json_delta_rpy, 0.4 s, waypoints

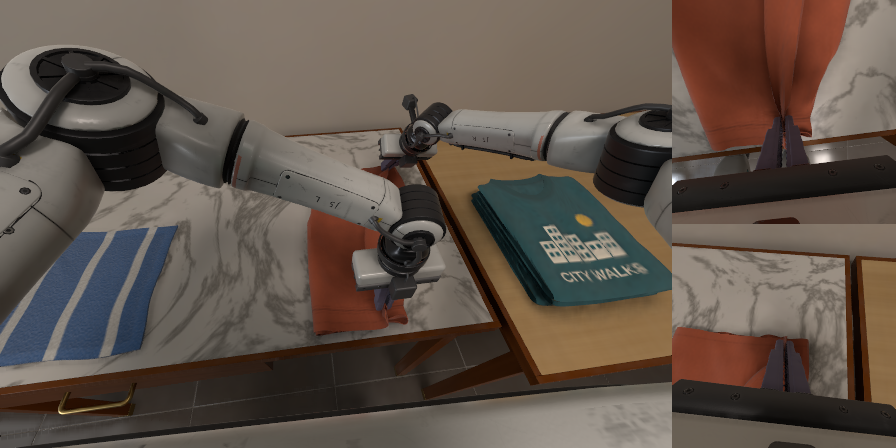R 728 -207 197, 55 11 -83, 4 -99 -11, 4. L 327 -115 193, 0 0 -100, 4 -100 0, 6. Base. Head -5 52. Camera 145 -7 684, 61 -5 -79, -9 -100 0

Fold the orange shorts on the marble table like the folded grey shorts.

{"right": {"position": {"x": -0.4, "y": -4.0, "z": -6.0}, "rotation": {"roll": 11.3, "pitch": -0.1, "yaw": 0.0}, "grip": 0.17}, "left": {"position": {"x": -0.2, "y": -2.0, "z": -6.0}, "rotation": {"roll": 0.1, "pitch": 0.4, "yaw": 0.4}, "grip": 0.18}, "head": {"pan": -0.1, "tilt": 0.0}}
